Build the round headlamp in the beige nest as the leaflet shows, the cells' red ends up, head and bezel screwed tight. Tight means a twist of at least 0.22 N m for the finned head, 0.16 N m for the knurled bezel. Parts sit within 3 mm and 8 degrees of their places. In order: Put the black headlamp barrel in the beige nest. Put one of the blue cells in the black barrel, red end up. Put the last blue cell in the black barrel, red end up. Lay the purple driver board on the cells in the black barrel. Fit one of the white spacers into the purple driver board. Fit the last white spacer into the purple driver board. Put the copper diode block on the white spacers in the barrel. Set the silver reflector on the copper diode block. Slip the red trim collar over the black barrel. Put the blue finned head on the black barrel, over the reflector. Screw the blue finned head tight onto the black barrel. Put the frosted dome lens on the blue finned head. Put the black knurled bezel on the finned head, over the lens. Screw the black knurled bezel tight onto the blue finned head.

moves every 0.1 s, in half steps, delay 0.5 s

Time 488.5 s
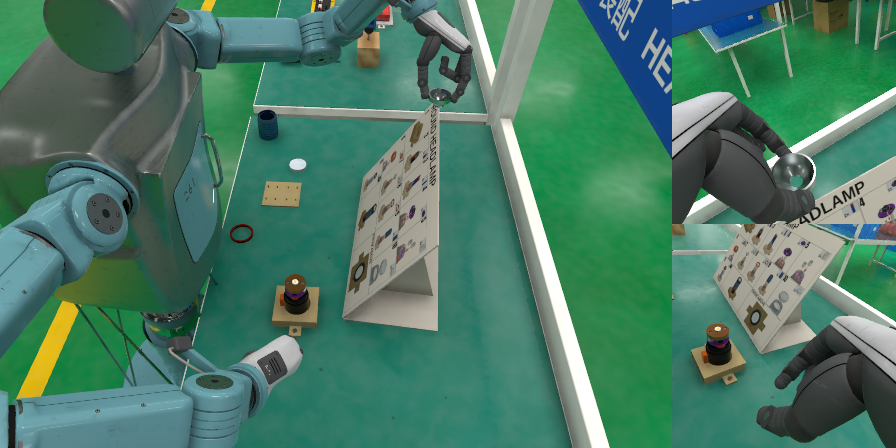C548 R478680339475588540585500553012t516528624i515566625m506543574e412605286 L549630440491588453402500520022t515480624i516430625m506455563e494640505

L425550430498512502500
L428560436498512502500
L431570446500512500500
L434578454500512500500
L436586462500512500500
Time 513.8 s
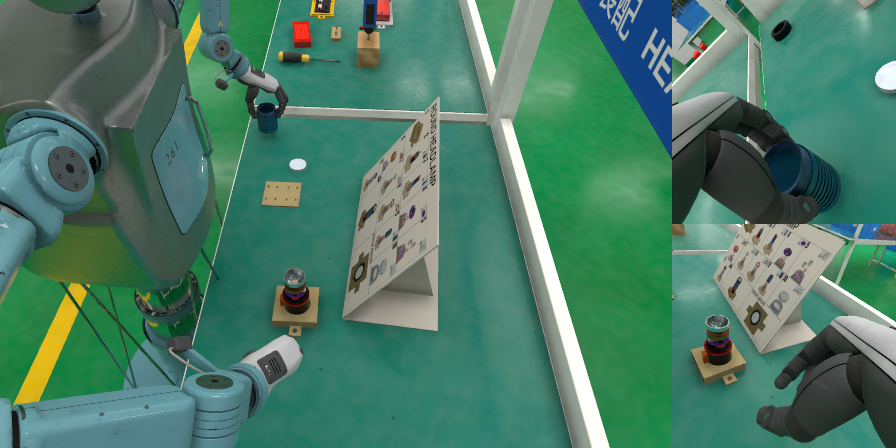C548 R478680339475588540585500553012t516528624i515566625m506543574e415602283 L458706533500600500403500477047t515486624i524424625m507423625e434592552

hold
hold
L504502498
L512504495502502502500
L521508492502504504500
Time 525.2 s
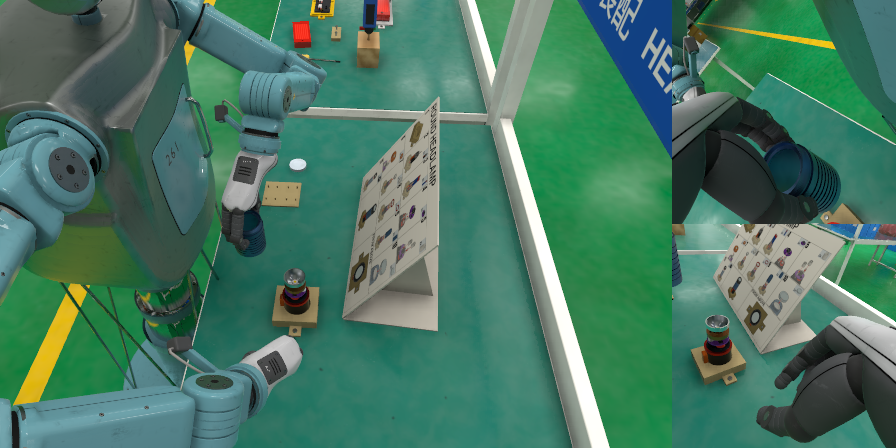C548 R478680339475588540585500553012t516528624i515566625m506543574e415602283 L467663391501600501527499596047t515486624i524424625m507423625e485646476

hold
hold
L518508500
L538520499
L556532497
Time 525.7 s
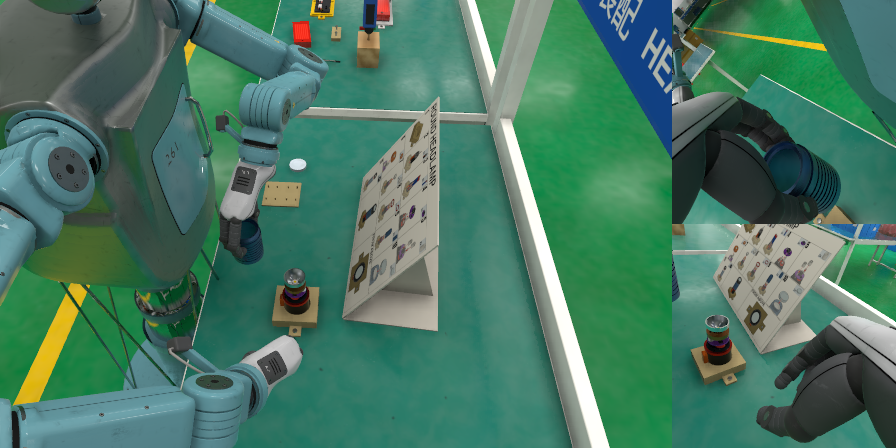C548 R478680339475588540585500553012t516528624i515566625m506543574e415602283 L465668391500600501529499596047t515486624i524424625m507423625e486644479

L566536498
L568538498
L560538499
L540536498
L522532498
L508520499
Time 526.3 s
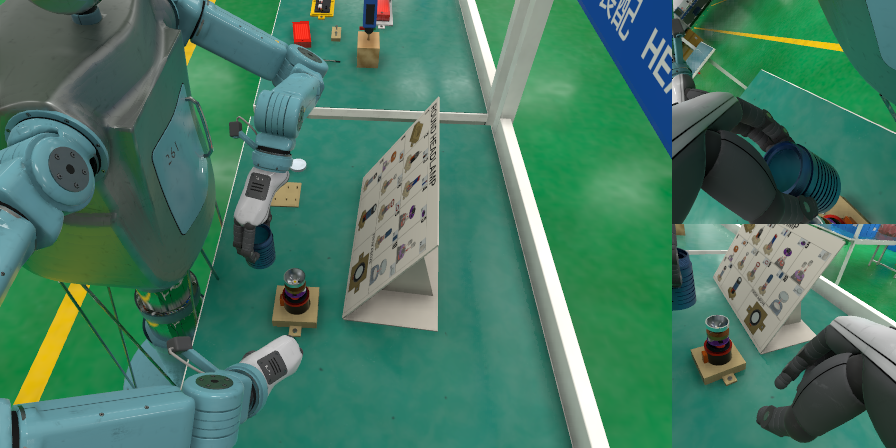C548 R478680339475588540585500553012t516528624i515566625m506543574e415602283 L472672390500600501529499596047t515486624i524424625m507424625e485645480

hold
hold
hold
hold
L500508502498500500500t503480497
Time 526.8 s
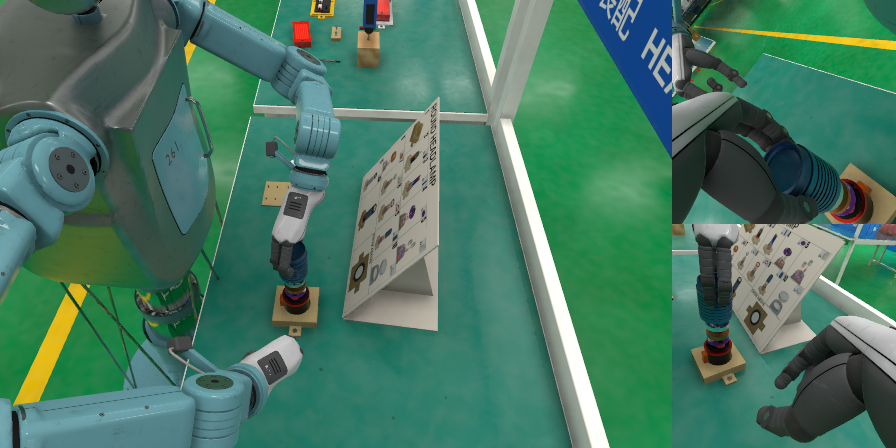C548 R478680339475588540585500553012t516528624i515566625m506543574e415602283 L485681390500600501529499596047t515486624i524424625m507424625e484646481

L498520502
L498530502
L500534500
L500538500498500500500
L500540500
L500538500
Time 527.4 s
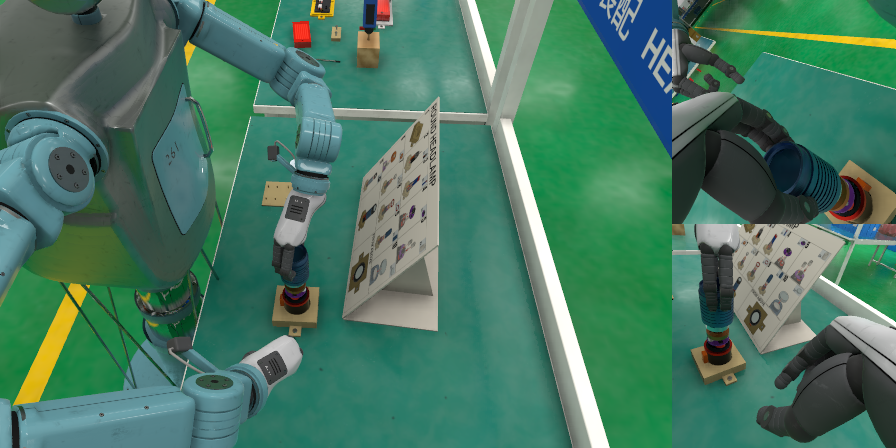C548 R478680339475588541585500553012t516528624i515566625m506543574e415602283 L485683390500600500529500596047t516486624i524424625m507424625e484647481

L500532500
L500526500t500481497
L500518500
L500510500
hold
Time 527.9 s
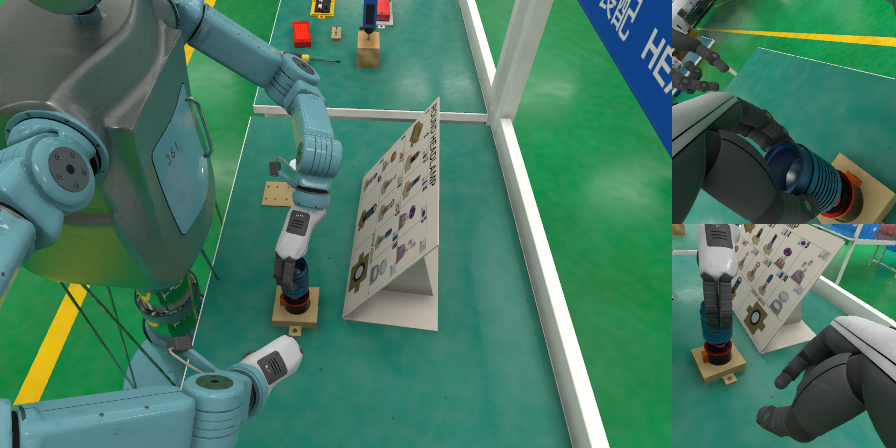C548 R478680339475588540585500553012t516528624i515566625m506543574e415602283 L485693390500600499529501596047t516486624i524424625m507424625e481651482

hold
L498502500500522500500
L498502500500548500500
L500504500502576500500
L500504500502596500500
L498504498500608502500e523444403
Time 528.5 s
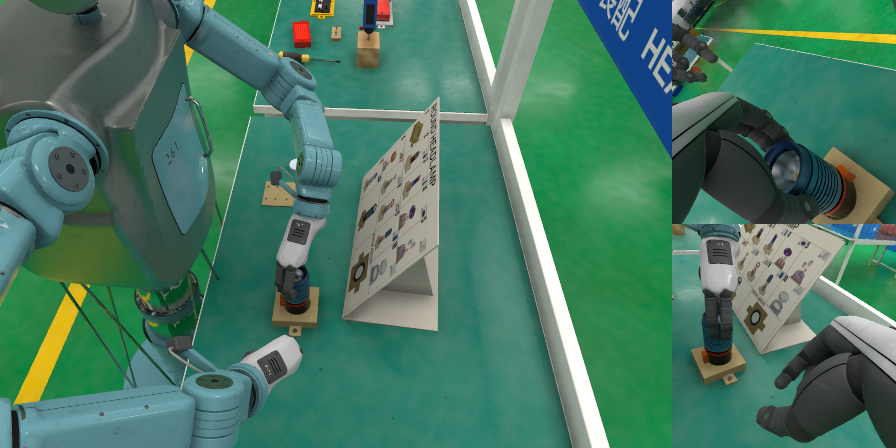C548 R478680339475588540585500553012t516528624i515566625m506543574e415602283 L485698390500600499529501596047t516486624i524424625m507424625e479654482

L498504498500610502500e518430392
L500504500500610500500
L500502500500606500500
L500502498500588500500
L500502498500564500500
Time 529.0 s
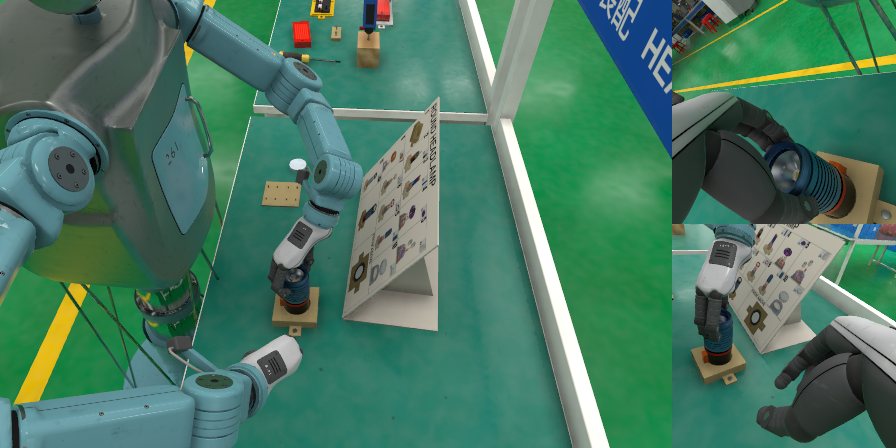C548 R478680339475588540585500553012t516528624i515566625m506543574e415602283 L485698390500600500571500571047t516486624i524424625m507424625e483648472

L498502500502536500500
L500504500502514500500
hold
Lt499480497m500508499
hold
